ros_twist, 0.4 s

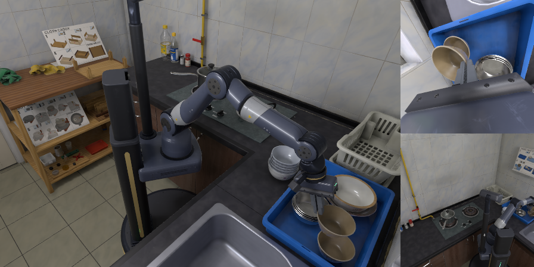R 395 -570 156, 21 -31 -93, -52 76 -37, 3. Base. Camera -116 -963 818, 23 77 -59, 96 -27 2

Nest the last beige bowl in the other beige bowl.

twist: {linear: {x: 0.025, y: -0.057, z: -0.028}, angular: {x: 0.00, y: 0.00, z: -0.13}}
gripper: {position: 0.000}
cmd_vel: {linear: {x: 0.000, y: 0.000}, angular: {z: 0.000}}
